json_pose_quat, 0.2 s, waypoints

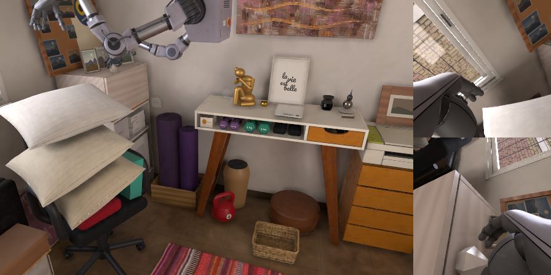R 721 -190 1136, 44 -31 -84, 59 81 0, 63, tips 15 9 124, 24 88 125, 5 86 125, -11 40 65, -27 38 59. L 592 424 1423, 0 0 -100, -100 0 0, 96, tips 15 12 123, 26 -105 124, 5 -106 125, -16 -106 122, -40 -102 103. Base. Camera -444 1541 1534, 26 -87 -42, -96 -29 1
{"right": {"position": [0.721, -0.190, 1.136], "rotation": [0.267, 0.296, 0.913, -0.085], "gripper": 0.063, "thumb": [0.015, 0.009, 0.124], "index": [0.024, 0.088, 0.125], "middle": [0.005, 0.086, 0.125], "ring": [-0.011, 0.040, 0.065], "little": [-0.027, 0.038, 0.059]}, "left": {"position": [0.592, 0.424, 1.423], "rotation": [0.000, -0.707, 0.707, -0.001], "gripper": 0.096, "thumb": [0.015, 0.012, 0.123], "index": [0.026, -0.105, 0.124], "middle": [0.005, -0.106, 0.125], "ring": [-0.016, -0.106, 0.122], "little": [-0.040, -0.102, 0.103]}, "base": [0.000, 0.000, 0.000]}

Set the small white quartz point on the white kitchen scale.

{"right": {"position": [0.726, -0.193, 1.120], "rotation": [0.268, 0.296, 0.913, -0.085], "gripper": 0.059, "thumb": [0.015, 0.012, 0.124], "index": [0.024, 0.083, 0.125], "middle": [0.005, 0.083, 0.125], "ring": [-0.011, 0.040, 0.066], "little": [-0.027, 0.038, 0.060]}}
